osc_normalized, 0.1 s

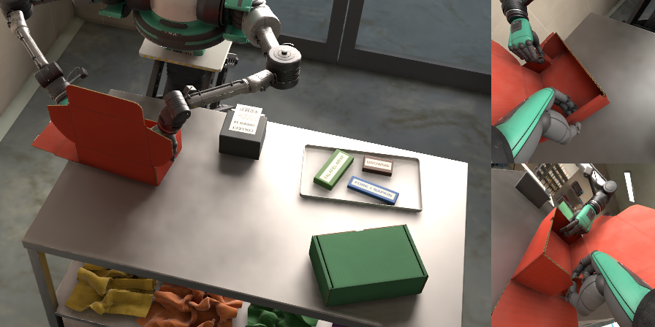R 530 -102 42, 33 27 -90, 29 88 37, 0, tips 18 37 106, 19 51 109, 7 45 62, -10 43 56, -22 42 51. L 533 120 50, 4 30 -95, 10 95 30, 10, tips 15 -34 123, 23 -59 124, 6 -59 123, -11 -43 55, -22 -42 50. Base. Camera 1795 602 1474, -67 -14 -73, -25 97 5

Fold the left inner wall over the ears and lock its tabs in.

[0.000, 0.000, 0.000, 0.000, 0.000, 0.000, 0.99, 0.000, 0.000, 0.000, 0.000, 0.000, 0.000, 0.000, 0.000, 0.000, 0.000, 0.000, 0.000, 0.000, 0.000, 0.000, -0.001, 0.009, 0.031, -0.109, 0.012, -0.001, 0.81, 0.000, 0.000, 0.000, 0.000, 0.000, 0.000, 0.000, 0.000, 0.000, 0.000, 0.000, 0.000, 0.000, 0.000, 0.000, 0.000, 0.000, 0.000]
